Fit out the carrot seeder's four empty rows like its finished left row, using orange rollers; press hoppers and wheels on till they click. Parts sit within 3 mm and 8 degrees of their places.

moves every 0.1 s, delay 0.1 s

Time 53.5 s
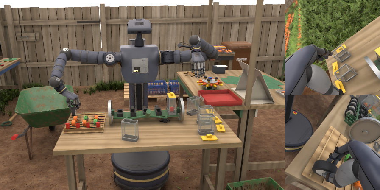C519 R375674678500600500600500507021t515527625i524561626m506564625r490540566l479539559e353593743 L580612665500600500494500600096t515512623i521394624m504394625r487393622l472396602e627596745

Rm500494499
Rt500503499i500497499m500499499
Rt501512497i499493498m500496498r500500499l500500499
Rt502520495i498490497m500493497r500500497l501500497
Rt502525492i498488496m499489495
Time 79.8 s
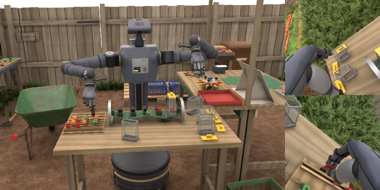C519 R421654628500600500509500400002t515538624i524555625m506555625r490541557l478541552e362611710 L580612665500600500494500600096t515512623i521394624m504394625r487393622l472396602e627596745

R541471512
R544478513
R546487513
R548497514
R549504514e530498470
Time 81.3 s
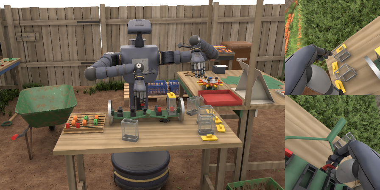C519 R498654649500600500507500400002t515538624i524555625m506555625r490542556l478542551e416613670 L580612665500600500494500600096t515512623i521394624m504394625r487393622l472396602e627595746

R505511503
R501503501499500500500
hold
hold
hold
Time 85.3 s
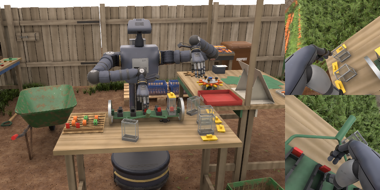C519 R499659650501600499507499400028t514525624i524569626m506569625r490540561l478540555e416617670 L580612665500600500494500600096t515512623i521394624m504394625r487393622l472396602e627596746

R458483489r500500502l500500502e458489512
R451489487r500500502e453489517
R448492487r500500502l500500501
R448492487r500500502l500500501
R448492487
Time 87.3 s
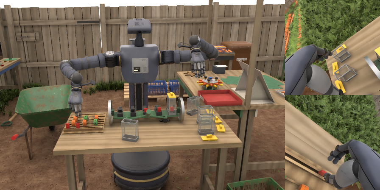C519 R397663624501600500506500400029t515525624i524569626m506569625r490540566l478539559e358611719 L579612665500600500494500600096t515512623i521394624m504394625r487393622l472396602e627595746

hold
R500500500
hold
R500502500t500504500i500495500m500496500
R499512501500499500500t500505500i500494500m500495500
R498522502500498500500i500494500m500495500
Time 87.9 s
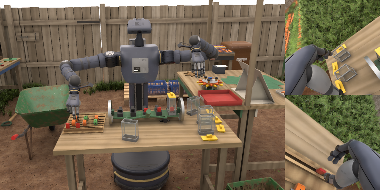C519 R395666623500600500506500400028t515525624i524568626m506569625r490540566l478539559e358611720 L580612665500600500494500600096t515512623i521394624m504394625r487393622l472396602e627595746

R498525502t500504500i500494500m500495500
R499523500t500504500i500494500m500495500e501501497
R500516500t500504500i500494500m500495500
R500507500t500504500i500493500m500495500
R500503500t500504500i500493500m500495500
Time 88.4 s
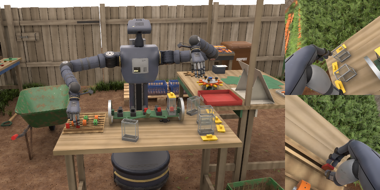C519 R394678624500600500508500400012t515532624i524558626m506560626r490540566l478539559e358613719 L579612665500600500494500600096t515512623i521394624m504394625r487393622l472396602e627596746

R500501500t499504500i500494499m500495500
Ri500498499m500494500
Rt500502499i499495498m500499499
Rt501507498i498493498m500498498r500500499
Rt501512496i498491497m500496497r500500497l501501498
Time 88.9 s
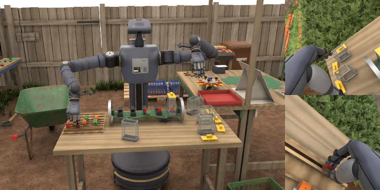C519 R394678623500600500508500400004t515535625i525554626m506554626r490540566l478539559e358613719 L580612665500600500494500600096t515512623i521394624m504394625r487393622l472396602e627596746

R500500501t501514495i497490496m500495497l501501497
Rr500500497
Rr500500497l501501498
Rr500500497l501501498
R500498501i498490497r500500497l500500498
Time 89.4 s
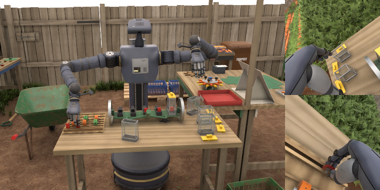C519 R394678623500600500508500400002t515536624i524554626m507554624r490540561l479540556e358613719 L580612665500600500494500600096t515512623i521394624m504394625r487393622l472396602e627596746

R500492501r500500497l500500498
R500484500
R503472501i497490496r500501498l500501498
R507462503
R517461506
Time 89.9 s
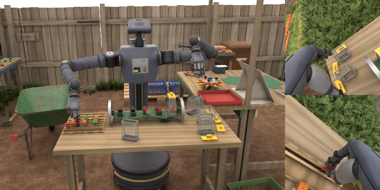C519 R395669624500600500508500400002t514536624i525552626m507555625r490541558l479541553e358611720 L579612665500600500494500600096t515512623i521394624m504394625r487393622l472396602e627596746

R528466508t503513496i498493497r499501499l500501499
R536471510
R541474511
R542475512t503513496i497492497r500501499
R542474513
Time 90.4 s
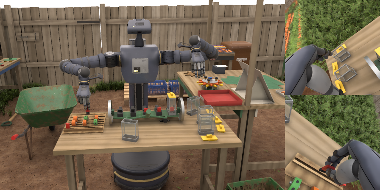C519 R412652629500600500508500400002t515536624i525552626m507555625r490542557l478542551e359609717 L580612665500600500494500600096t515512623i521394624m504394625r487393622l472396602e627596745

R542474513e511493478
R543475512
R544478513
R544482513500501500500
R545491513
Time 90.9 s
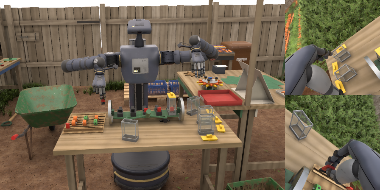C519 R436639636500600500508500400002t515536624i524553626m507555625r490542556l478542551e365606705 L580612665500600500494500600096t515512623i521394624m504394625r487393622l472396602e627596745

R546499514
R545509514t504513496m499494498r500501500
R544517513501500500500
R544522513e532507473
R543524513e534507475
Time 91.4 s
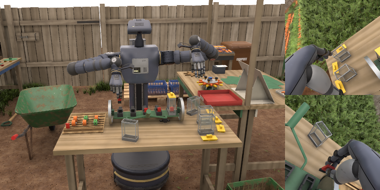C519 R463644644500600500507500400002t515536624i524553626m506554625r490543556l478542551e383608685 L580612665501600500494500600096t515512623i521394624m504394625r487393622l472396602e627596745

R539525512e532510479
R534526510
R523525507
R512521504
R505512502
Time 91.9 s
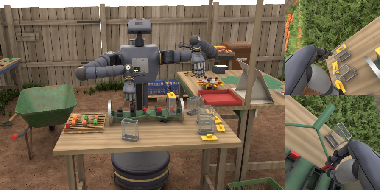C519 R479656648500600500507500400002t515536624i524553626m506554625r490543556l478542551e395613678 L580612665500600500494500600096t515512623i521394624m504394625r487393622l472396602e627595746

hold
hold
hold
R499500500499502500500
R499500500498505499500
R499501500498505499500
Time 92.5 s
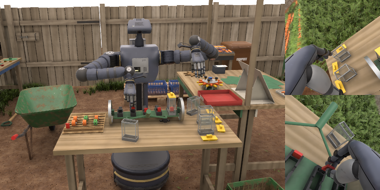C519 R479658648500600500506500400002t515536624i524553626m506554625r490543556l478542551e397615677 L580612665500600500494500600096t515512623i521394624m504394625r487393622l472396602e627595746

R500502500
R500503500499501500500
R500504500
R500505500
R500506500
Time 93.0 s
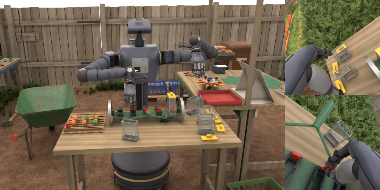C519 R479660648501600497501497400002t515536624i524553626m506554625r490543556l478542551e397617677 L580612665500600500494500600096t515512623i521394624m504394625r487393622l472396602e627595746

R499506500
R499506500
R500505500
R500505500
R500505500
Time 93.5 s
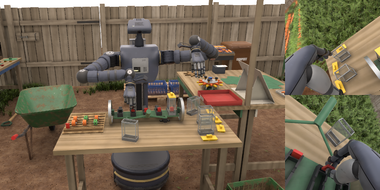C519 R479663648501600497501497400002t515536624i524553626m506554625r490543556l478542551e397618678 L580612665500600500494500600096t515512623i521394624m504394625r487393622l472396602e627595746

R500505500
R500505501
R500505501
R500504500
hold
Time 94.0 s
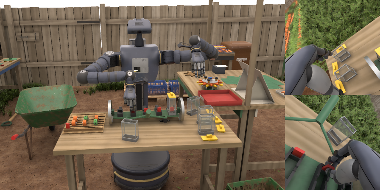C519 R479666648501600497501497400002t515536624i524553626m506554625r490543556l478542551e397620678 L580612665500600500494500600096t515512623i521394624m504394625r487393622l472396602e627595746

hold
Rt503510497i498493498m500496498
R500500500t501503499i499498499m500499499
Rt500499500i500501500m500501500
R500500500t500498500i500502500m500502500
Rt500497500i500503500m500503500e500496499
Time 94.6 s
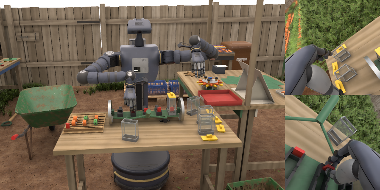C519 R479666648501600497501497400005t515535624i524554626m506556625r490543556l478542551e397620678 L580612665500600500494500600096t515512623i521394624m504394625r487393622l472396602e627595746

R500498500t500496500i500504500m500504500
R500492500t500489500i500515499m500512500r500498503l501498502
R499484500t500491500m500511500r500497504l500499503
R494474499t500495500r500498506l500498505
R486468496t500499500i499503500m500503500l500499503
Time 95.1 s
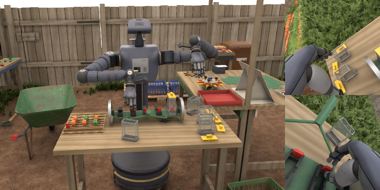C519 R479662648501600497501497400026t515526624i524566626m506566625r490541559l478541553e397618677 L580612665500600500494500600096t515512623i521394624m504394625r487393622l472396602e627596746

R473472493501500501500l500500502
R462478490501499501500r500500502l501500502
R455483488500499501500r500500502e462487525
R452486488500499501500r500500502e462488529
R451488488501499501500r500500502l500500502e464491532
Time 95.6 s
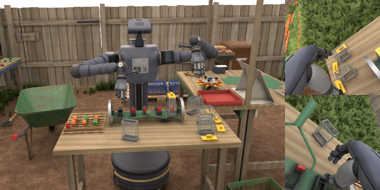C519 R460648643499600498502498400030t515524624i523569626m507569625r490540564l479540558e379609689 L579612665500600500494500600096t515512623i521394624m504394625r487393622l472396602e627596745

R451490487501499502500
R451497487
R451504487500499501500
R451509487500499501500
R451512487500499501500
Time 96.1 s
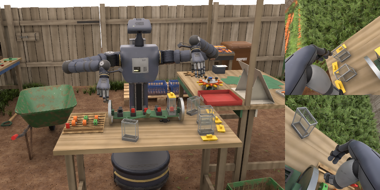C519 R436646637497600499504499400030t515524624i523569626m507569625r490540566l478540559e366608703 L580612665500600500494500600096t515512623i521394624m504394625r487393622l472396602e627595746

R452514487500499502500
R452514487
R452514488500499501500
R451514488500499501500
R452514487
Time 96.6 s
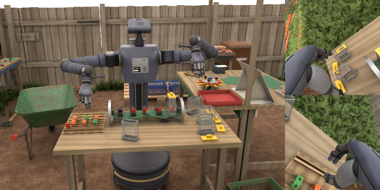C519 R409653630495600499506500400030t515524624i523569626m507569625r490540566l478540559e358608718 L580612665500600500494500600096t515512623i521394624m504394625r487393622l472396602e627595746

R452515487500500502500
R454516488500499502500
R459516489
R470516492
R482515496500500501500
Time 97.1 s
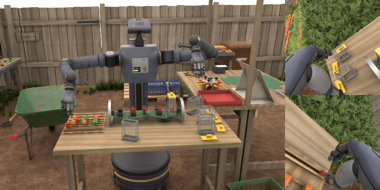C519 R384662624493600500507500400030t515524624i523569626m507569625r490540566l478540559e356609723 L580612665500600500494500600096t515512623i521394624m504394625r487393622l472396602e627595746

R492509498
R498503499
hold
hold
hold
hold
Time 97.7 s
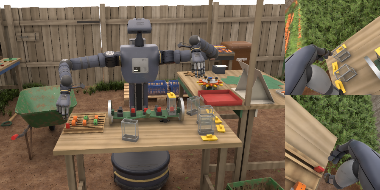C519 R378666623492600500507500400030t515524624i523569626m507569625r490540566l478540559e356610723 L580612665500600500494500600096t515512623i521394624m504394625r487393622l472396602e627595746

hold
R501500501
hold
R501500500
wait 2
R500511500500499500500t500505500i500494500m500495500
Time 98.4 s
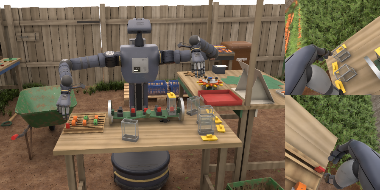C519 R379666623492600500507500400030t515524624i523569626m507569625r490540566l478540559e356610723 L580612665500600500494500600096t515512623i521394624m504394625r487393622l472396602e627595746

R500523500
R500527500500499500500i500494500m500495500
R500523500t500504500i500494500m500495500e501501496
R500516501t500504500i500494500m500495500
R500507500i500494500m500495500
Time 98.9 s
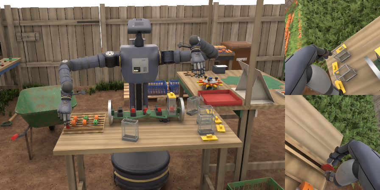C519 R379677623492600500509500400016t515530624i523561626m507562625r490540566l478540559e357611722 L579612665500600500494500600096t515512623i521394624m504394625r487393622l472396602e627595746

Rt500504500i500494500m500495500
Rt500504500i500494500m500495500
Rt500504500i500494499m500495500
Rt500505500i500498499m500494500
Rt500503499i500496499m500499499
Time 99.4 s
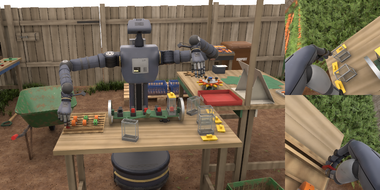C519 R379678622492600499509500400005t515535625i524554626m507555626r490540566l478540559e357611721 L580612665500600500494500600096t515512623i521394624m504394625r487393622l472396602e627596746

Rt500508497i499494498m499498498r500500499l501500499
Rt501512495i498491497m499496496r500500497l501500497
Rt501513496m499495497
Rt501512496r500500497
Rr500500497l500500498
Rl500500498
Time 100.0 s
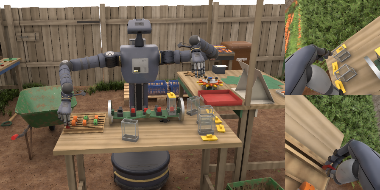C519 R379678622492600499509500400003t515536624i524554626m506554625r490540562l479540557e357611721 L580612665500600500494500600096t515512623i521394624m504394625r487393622l472396602e627596746

Rr500500497l500500498
R499500501i497491496r500500497l500501498
hold
Rr500501498l500501498
hold
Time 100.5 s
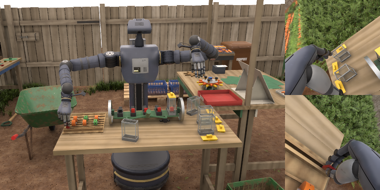C519 R379678623492600499509500400003t515536624i523554626m506554625r490541558l478541553e357611722 L580612665500600500494500600096t515512623i521394624m504394625r487393622l472396602e627596746

hold
R499493501r499501499l500501498
R500484501
R503471501
R508463503r500501499
R519463506
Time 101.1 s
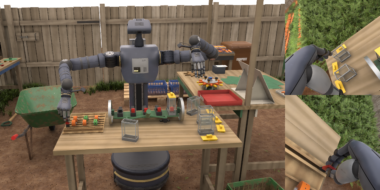C519 R379669623492600499508500400002t515536624i523554626m506554625r490542557l478542551e356610723 L579612665500600500494500600096t515512623i521394624m504394625r487393622l472396602e627596746

R530469509
R537475511
R542478512
R544480514500501500500
R545479514
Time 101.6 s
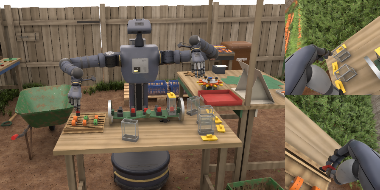C519 R398654629492600499508500400002t515536624i523554626m506554625r490542556l478542550e356608722 L579612665500600500494500600096t515512623i521394624m504394625r487393622l472396602e627596746

R544479514
R544479514e509494479
R544480514
R544480514
R544481514
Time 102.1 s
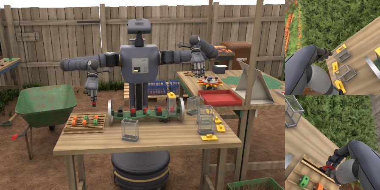C519 R422643636492600499507499400002t515536624i523554626m506554625r490542556l478542550e360606713 L580612665501600500494500600096t515512623i521394624m504394625r487393622l472396602e627595746

R545483513
R545489514501501500500
R545496514
R540510512e524500473
R534523511e521504479
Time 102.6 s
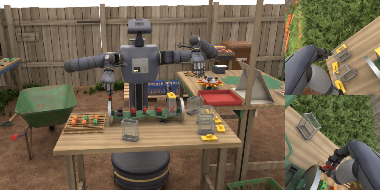C519 R447637644492600499507500400002t515536624i523554626m506554625r490542556l478542550e372604696 L580612665501600500494500600096t515512623i521394624m504394625r487393622l472396602e627596746

R525535509
R518541506
R511537503
R506528502m500496499r500501500
R503515501
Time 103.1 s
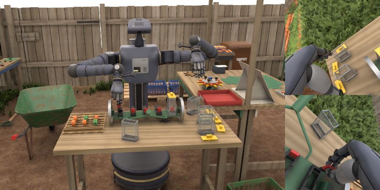C519 R458656647492600500507500400002t515536624i523554626m506554625r490542556l478542550e380611688 L580612665500600500494500600096t515512623i521394624m504394625r487393622l472396602e627595746

hold
hold
hold
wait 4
R500500499499501501500
R500500499499502502500
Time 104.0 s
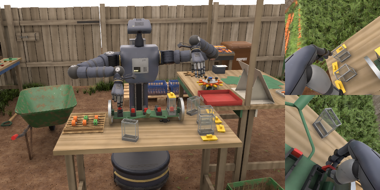C519 R458658647492600500506500400002t514537624i523554626m506555625r490543556l478542550e380613688 L580612665500600500494500600096t515512623i521394624m504394625r487393622l472396602e627595746

R501501499
R501502500500501501500
R500504501
R500505500
R500505500m500495497
